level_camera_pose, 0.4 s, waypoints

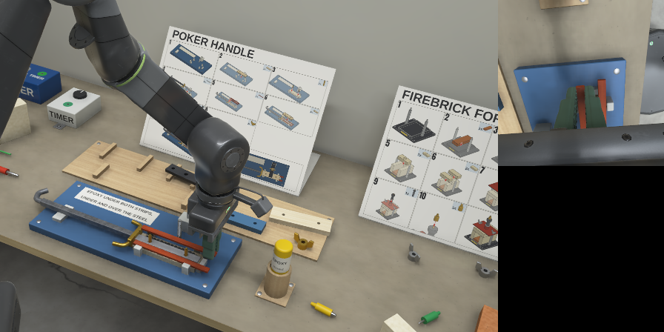R 0 714 712, -1 100 0, -38 0 -93, 9. Base. Camera 772, 6 59 81, 100 -10 0
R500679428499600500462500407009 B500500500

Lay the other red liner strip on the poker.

R500679428500600500462500407000
